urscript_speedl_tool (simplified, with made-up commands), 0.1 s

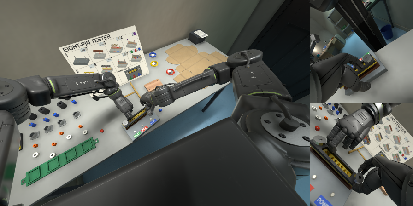R -42 544 305, 0 100 -1, -73 1 68, 34, tips 13 15 105, 21 62 105, 6 61 105, -9 35 48, -18 34 43. L -154 550 259, 1 100 0, -71 1 70, 42, tips 13 -12 105, 20 -67 105, 5 -68 105, -8 -34 55, -18 -33 50. Base. Camera 1435, 0 86 51, 100 0 0

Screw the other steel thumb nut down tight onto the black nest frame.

right: speedl(in_tool([0.000, 0.000, 0.000, 0.00, 0.00, 0.00]), a=5)
right: rq_move(118)
right: set_thumb([0.000, 0.000, 0.000])
right: set_index([0.000, 0.000, 0.000])
right: set_middle([0.000, 0.000, 0.000])
right: set_ring([0.001, -0.015, 0.019])
right: set_little([0.011, -0.014, 0.017])
left: speedl(in_tool([0.000, 0.000, 0.000, 0.00, 0.00, 0.00]), a=5)
left: rq_move(114)
left: set_thumb([0.000, 0.000, 0.000])
left: set_index([0.000, 0.000, 0.000])
left: set_middle([0.000, 0.000, 0.000])
left: set_ring([0.000, 0.000, 0.000])
left: set_little([0.000, 0.000, 0.000])
set_base([0.000, 0.000, 0.00])
